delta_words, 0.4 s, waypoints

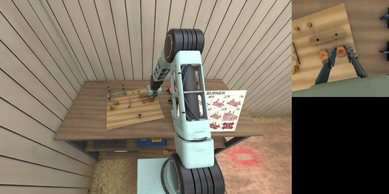R 50 689 601, -6 95 30, 97 0 22, 35. Base. Head -2 48. Camera 728, 0 75 66, 100 0 0

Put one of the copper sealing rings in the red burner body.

R right 29 up 35 away 11 cw 2 close 4 B500500500
